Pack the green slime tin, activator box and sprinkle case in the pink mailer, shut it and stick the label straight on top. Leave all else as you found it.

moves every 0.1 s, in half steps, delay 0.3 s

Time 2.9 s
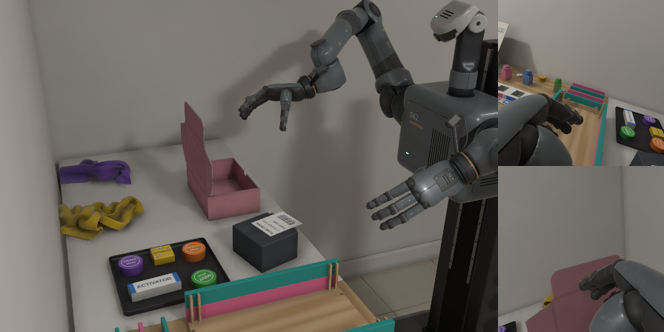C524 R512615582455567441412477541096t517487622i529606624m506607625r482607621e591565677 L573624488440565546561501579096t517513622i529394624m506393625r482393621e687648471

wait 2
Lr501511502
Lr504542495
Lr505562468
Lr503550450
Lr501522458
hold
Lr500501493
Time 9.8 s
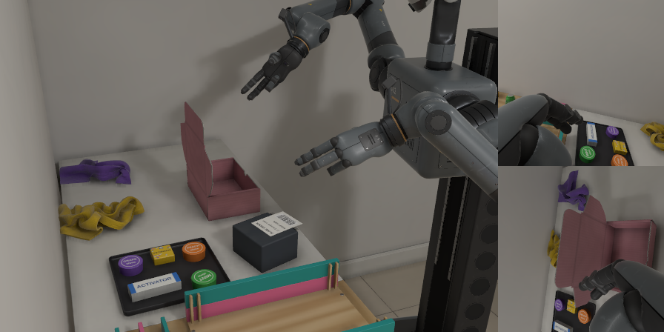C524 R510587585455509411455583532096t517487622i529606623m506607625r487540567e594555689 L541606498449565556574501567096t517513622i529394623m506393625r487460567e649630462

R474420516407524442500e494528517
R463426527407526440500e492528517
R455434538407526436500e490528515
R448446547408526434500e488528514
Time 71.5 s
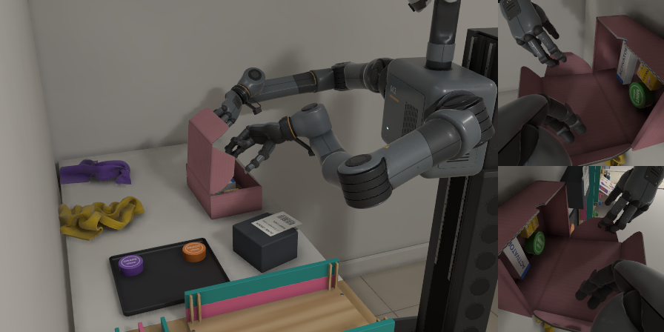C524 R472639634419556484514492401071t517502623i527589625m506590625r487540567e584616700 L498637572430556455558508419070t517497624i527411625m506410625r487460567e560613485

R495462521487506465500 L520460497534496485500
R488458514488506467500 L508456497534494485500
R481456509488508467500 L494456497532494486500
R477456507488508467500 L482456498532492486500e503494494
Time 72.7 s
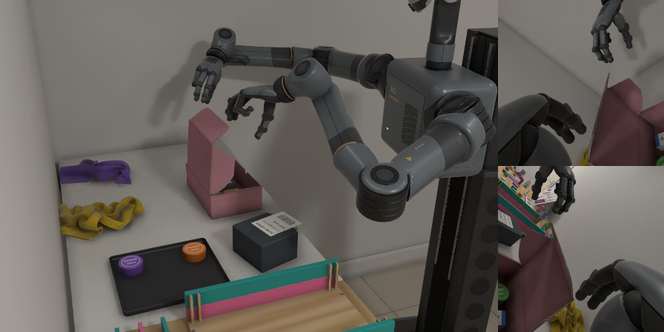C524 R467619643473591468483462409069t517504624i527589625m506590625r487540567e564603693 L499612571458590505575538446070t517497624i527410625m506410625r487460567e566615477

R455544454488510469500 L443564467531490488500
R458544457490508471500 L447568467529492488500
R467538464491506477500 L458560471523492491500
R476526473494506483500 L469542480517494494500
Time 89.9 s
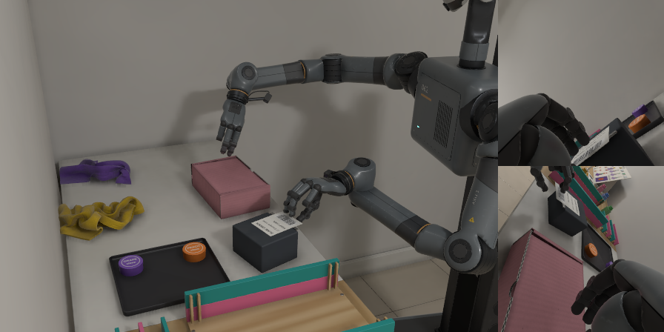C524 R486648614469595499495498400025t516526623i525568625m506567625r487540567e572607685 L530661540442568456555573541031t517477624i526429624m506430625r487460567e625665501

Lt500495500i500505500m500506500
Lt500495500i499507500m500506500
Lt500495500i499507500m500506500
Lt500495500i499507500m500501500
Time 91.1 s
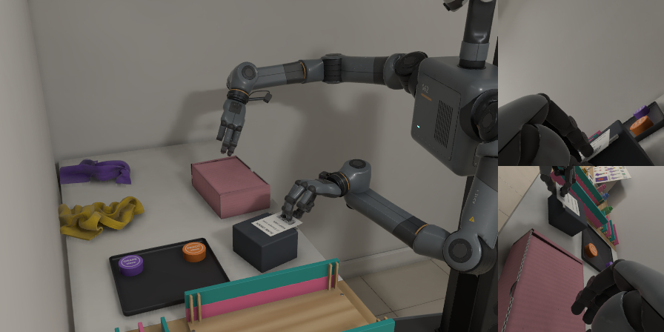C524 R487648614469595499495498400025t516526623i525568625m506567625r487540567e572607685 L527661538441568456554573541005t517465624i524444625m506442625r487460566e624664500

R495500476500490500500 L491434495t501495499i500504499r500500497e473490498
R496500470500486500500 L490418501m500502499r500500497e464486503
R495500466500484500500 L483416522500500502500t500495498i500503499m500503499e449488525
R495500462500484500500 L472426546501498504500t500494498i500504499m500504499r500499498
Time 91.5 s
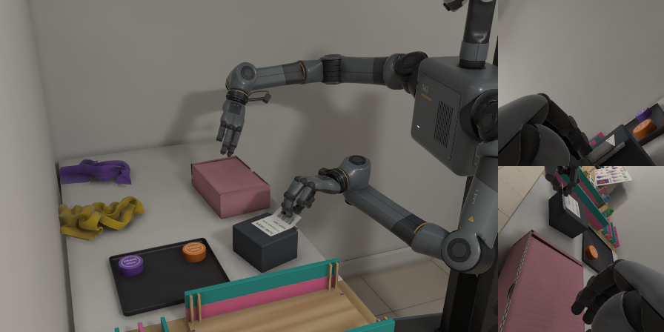C524 R486648612469595498498498400025t516526623i525568625m506567625r487540567e570607684 L527657537442568456554573541000t517461622i524446624m506446624r487459562e623664500

R492500459500482500500 L461448570499498506500r500499498
R492502459500480500500 L453466589499498508500
R493500461500482500500 L453474597499498508500t501493498r500499498e434472581
R495500462500484500500 L454472597501498508500e438466581
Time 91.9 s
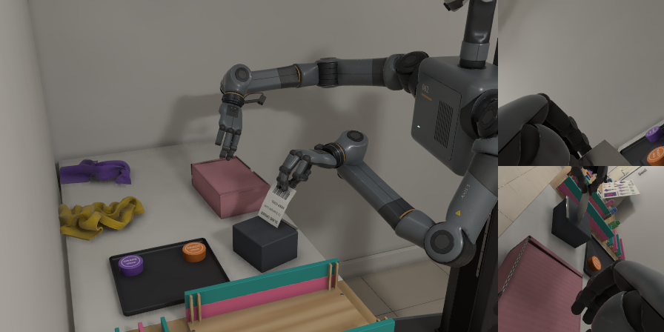C524 R485648604470595494511498401025t516526623i525568625m506567625r487540567e564609676 L522638544441567456553574542000t517460622i524447624m506447624r487459559e609660510

R497498466500486500500 L456474593501498508500e448462580
R496500472500488500500 L459476588501500506500e451456571
R497498478500490500500 L465480571501500506500e454452551
R498500482500492500500 L475486552501500504500e462456531
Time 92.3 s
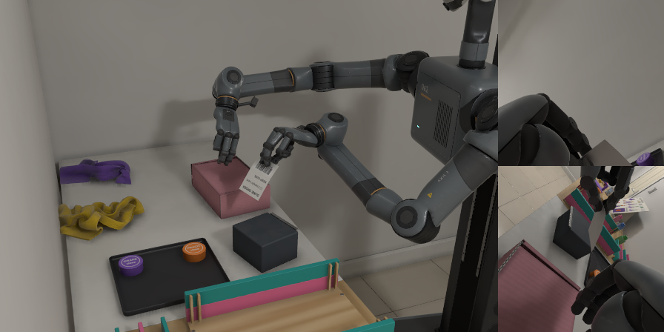C524 R483648595471595491524498403025t516526623i525568625m506567625r487540567e560610668 L511632564438564454548577543000t517460623i524447624m506448624r486458556e595653528

L487492526500500502500e480474515
R499500496 L497496506
hold
hold
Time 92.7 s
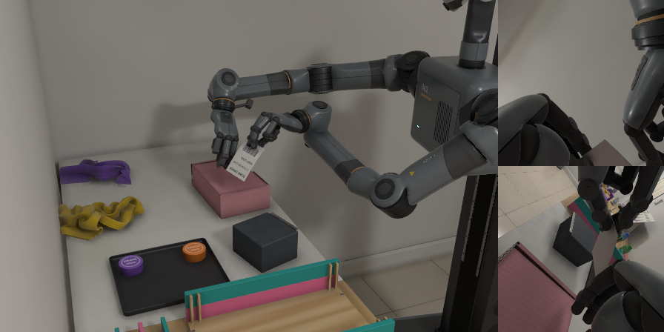C524 R483648591472595489531498405025t516526623i525568625m506567625r487540567e558609663 L505628579436562454545579543000t517460623i524447624m506448624r486458556e588645536

B501500499
B508500489
B520499471
R496502503 L496502503t500493498i500505498m500504498r500499500 B531499454
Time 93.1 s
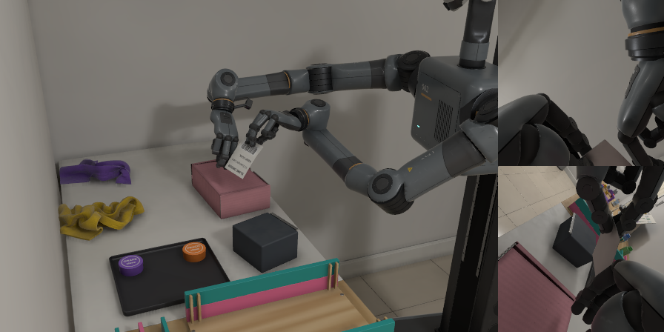C524 R483648591472595489530498405025t516526623i525568625m506567625r487540567e558609663 L504628579436562454545578543000t517460623i524447624m506448624r486458556e588645536

R493506507 L491506508 B536498448
B533499454
B523499468
R507494496 L509494495 B509500488
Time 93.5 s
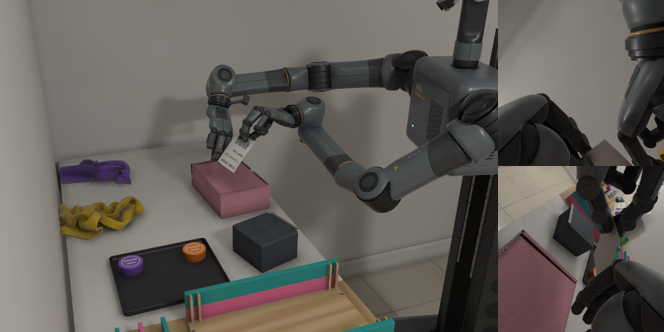C524 R475648606471595492521498402025t516526623i525568625m506567625r487540567e556609673 L495628592432562460549578539000t517461623i524447624m506448624r486457556e571645543

R508492491 L510492491
hold
hold
hold
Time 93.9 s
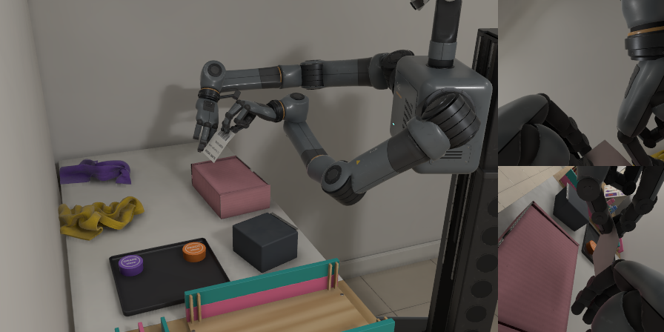C524 R468649621471595493513497401025t516526623i525568625m506567625r487540567e556610678 L487629605429562466552578534000t517461623i524447624m506448624r486457556e562645548

hold
hold
hold
hold
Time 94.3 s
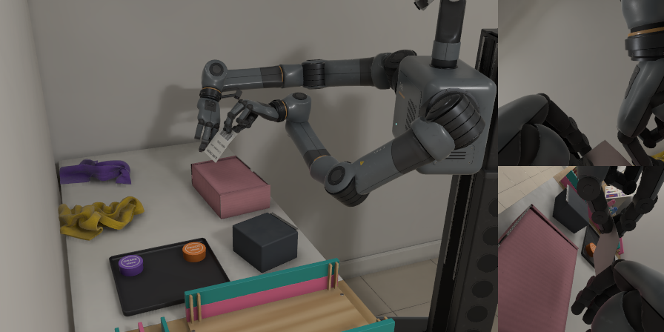C524 R469648618470595494514498401025t516526623i525568625m506567625r487540567e555609677 L488628603429562465552578535000t517461623i524447624m506448624r486457556e563645547

hold
L500500500
L505498490
L516496470e510518478
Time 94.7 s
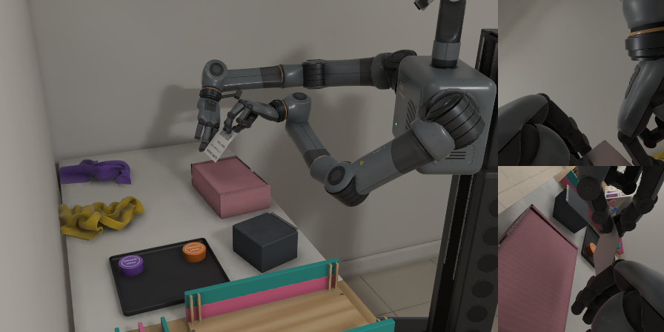C524 R469648618470595494514498401025t516526623i525568625m506567625r487540567e555609677 L488628603429562465551578535000t517461623i524447624m506448624r486457556e563645547

L524494450e520532462
L530492442e522534457
L527492452e518526465
L516494472e511514482
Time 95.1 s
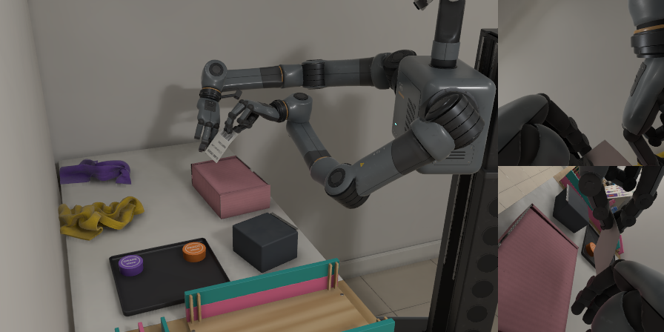C524 R469648619470595494514498401025t516526623i525568625m506567625r487540567e555609677 L490628600429562466551579535000t517461623i524447624m506448624r486457556e564646544

hold
hold
hold
Li500504499m500505498
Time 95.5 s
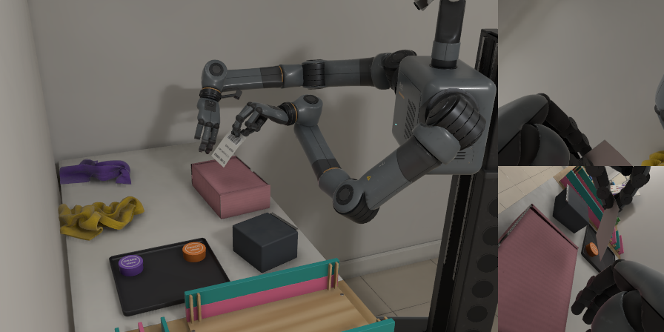C524 R469648618470595494514498401025t516526623i525568625m506567625r487540567e555610677 L495626590429562466551578535000t517461623i524447624m506448624r486457556e568652537

L496508508
R503500503 L488522523
R502500506 L483536539
L478546551e498488534
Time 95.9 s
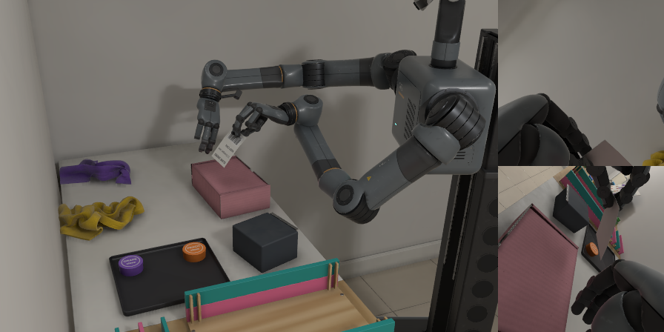C524 R469648619470595494514498401025t516526623i525568625m506567625r487540567e555609677 L495626590429562465551579535000t517461623i524447624m506448624r486457556e568652537

L478546549e489480531
L480536538e482476522
L486524523e485482513
L495510510e492490507
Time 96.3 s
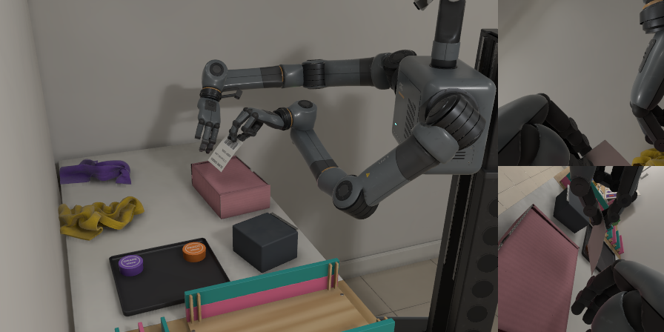C524 R469648619470595494514498401025t516526623i525568625m506567625r487540567e556609678 L491633598429562465551579535000t517461623i524447624m506449624r486457556e568651543

L501502502
hold
hold
hold
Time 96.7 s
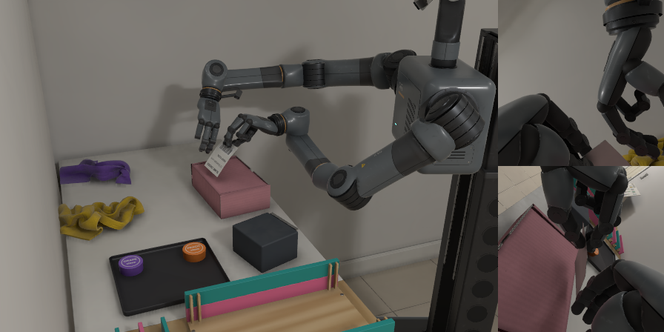C524 R469648619470595494514498401025t516526623i525568625m506567625r487540567e556609678 L488639604429561465551579535000t517461623i524447624m506449624r486457556e565647546

hold
R501500497 L499500498
hold
hold
hold
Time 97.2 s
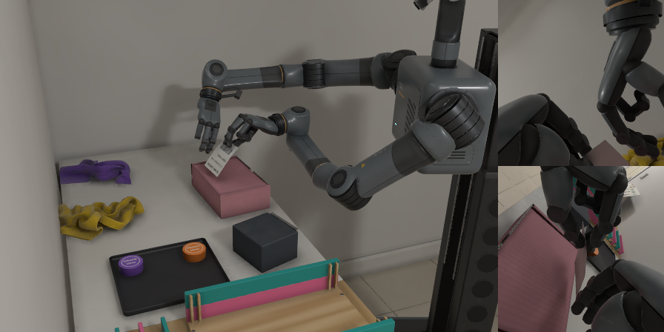C524 R469648619470595494514498401025t516526623i525568625m506567625r487540567e556609678 L488639604429562466551578535000t517461623i524447624m506449624r486457556e565647546

L503504501495504497500
L504508501490510495500
L506510500487514493500
R501500496 L506512500487516493500
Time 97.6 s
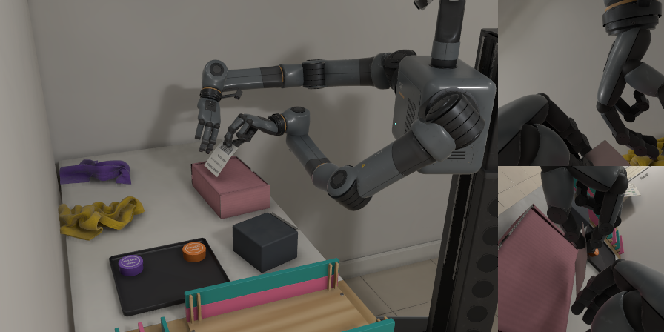C524 R469648619470595494514498401025t516526623i525568625m506567625r487540567e556609678 L488639604429562466552578534000t517461623i524447624m506449624r486457556e565647546

R510504480 L509520501490512495500
R522508457 L514528506495506497500
R535514437 L519534509
R539516425501498502500 L522536510
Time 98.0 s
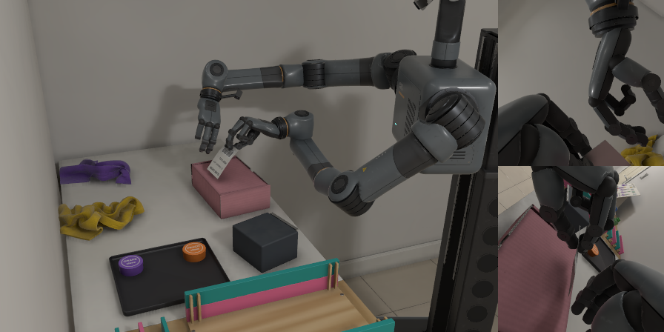C524 R469648618470595494513498401025t516526623i525568625m506567625r487540567e556609678 L489642604429562467558579521000t517461623i524447624m506449624r486457556e565648541

R541522430 L522538510
R535528445500500500500 L519538509
R524536469 L518538509
R514536491 L513536508
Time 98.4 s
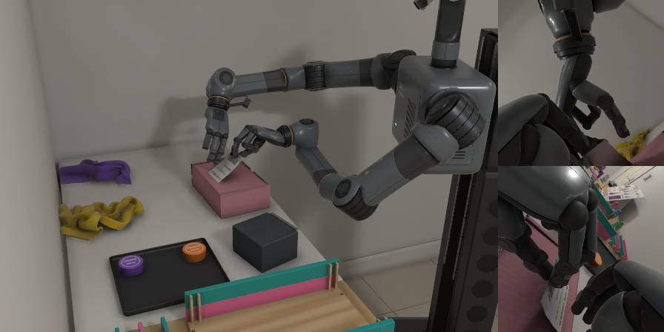C524 R478652603470595494514498401025t516526623i525568625m506567625r487540567e556612678 L494650606429562467559578519000t517461623i524447624m506449624r486457556e569652541

R507532502 L508524504
R503524501 L503508501498502501500
hold
R501516502
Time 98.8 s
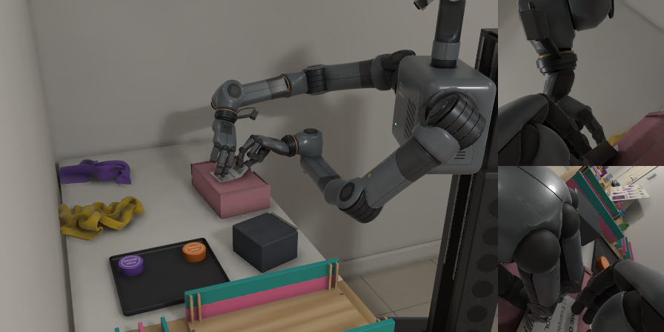C524 R481659599470595494514498401025t516526623i525568625m506567625r487540567e557614678 L497657608429562467559578520000t517461623i524447624m506449624r486457556e571654542

hold
Ri500503501
Lt500495498i500503499m500503498
R499512504i500504501 Lt500498499i500501499m500501499
